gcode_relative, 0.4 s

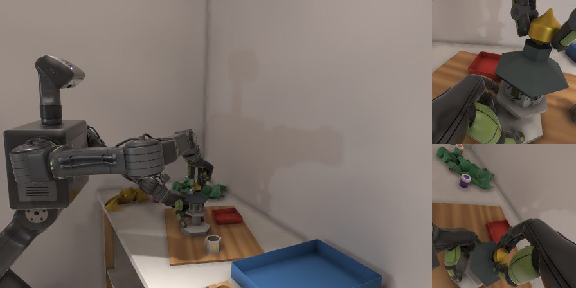R 504 39 185, -2 3 -100, 64 77 1, 20, tips 15 29 124, 24 65 125, 6 64 125, -10 42 57, -22 41 51. L 491 58 39, 38 -56 -74, -84 -54 -2, 47, tips 22 -5 124, 17 -91 125, 6 -44 69, -10 -41 62, -22 -40 56. Base. Camera 394 -1138 569, 15 97 -18, 99 -14 3

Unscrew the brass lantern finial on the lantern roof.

T1 G91 G1 X-0.7 Y0.8 Z0.6 A0.0 B-0.1 C0.2 S27.4
T1 M100 (thumb) 0.0 -3.9 0.6
T1 M100 (index) 0.2 3.6 0.0
T1 M100 (middle) 0.0 3.7 0.2
T2 G91 G1 X0.0 Y0.0 Z0.0 A0.0 B0.0 C0.0 S31.8
T2 M100 (thumb) -1.8 15.4 2.1
T2 M100 (index) -1.0 -15.0 2.1
T2 M100 (middle) 0.0 -0.1 -4.3
T2 M100 (ring) 0.1 -1.1 -3.1
T2 M100 (little) 0.3 -0.2 -2.5
